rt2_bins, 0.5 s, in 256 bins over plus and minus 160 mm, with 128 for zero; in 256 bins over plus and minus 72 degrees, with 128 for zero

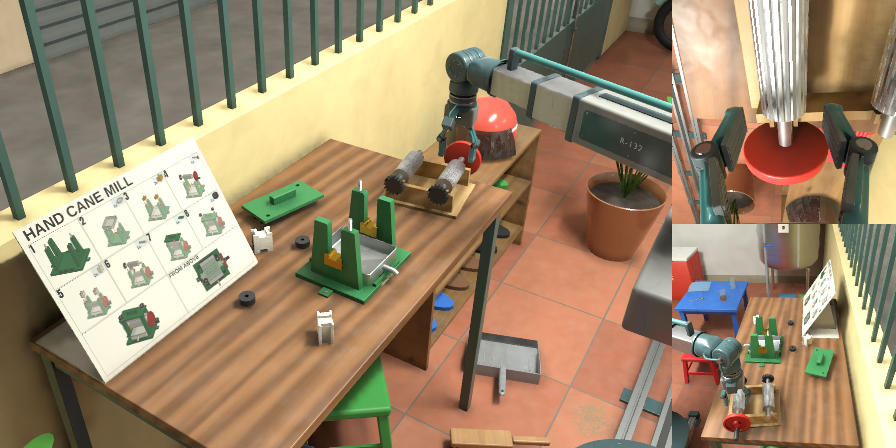R 649 -217 106, 0 0 -100, 99 14 0, 63. Camera 77 1194 883, 46 -70 -55, -84 -55 0

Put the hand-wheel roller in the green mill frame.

0 128 132 107 128 128 128 88
